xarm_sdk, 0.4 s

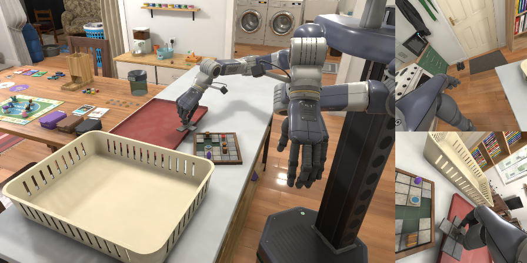R 543 -314 87, 13 -21 -97, 86 51 0, 1, tips 15 36 125, 16 59 125, 6 45 63, -10 43 56, -22 41 51. L 506 293 284, 10 -6 -99, -36 -93 2, 96, tips 15 12 123, 21 -106 124, 4 -106 125, -13 -107 122, -28 -104 102. Base. Camera 855 699 659, -29 -81 -51, -94 34 -1
right.set_servo_cartesian([543.1, -313.9, 86.9, 179.7, 14.4, 120.8])
right.set_gripper_position(10)
right.move_thumb(15.4, 35.9, 124.6)
right.move_index(16.2, 59.1, 125.5)
right.move_middle(6.1, 44.8, 62.9)
right.move_ring(-9.9, 42.9, 55.8)
right.move_little(-21.8, 41.5, 50.7)
left.set_servo_cartesian([505.9, 293.1, 283.5, 178.6, -6.5, -20.7])
left.set_gripper_position(850)
left.move_thumb(15.0, 12.0, 123.1)
left.move_index(21.1, -105.7, 124.2)
left.move_middle(4.0, -106.2, 125.3)
left.move_ring(-12.6, -106.9, 121.5)
left.move_little(-28.1, -104.4, 102.2)
base.move(0.0, 0.0, 0.0)

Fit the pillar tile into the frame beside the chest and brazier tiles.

right.set_servo_cartesian([527.3, -289.9, 87.1, 179.4, 14.3, 154.9])
right.set_gripper_position(0)
right.move_thumb(16.7, 50.4, 119.6)
right.move_index(18.2, 45.0, 120.5)
right.move_middle(6.1, 44.9, 62.9)
right.move_ring(-10.0, 43.2, 55.7)
right.move_little(-21.4, 41.5, 50.6)
left.set_servo_cartesian([506.0, 293.2, 283.5, 178.6, -6.5, -20.7])
base.move(0.0, -0.1, 0.0)
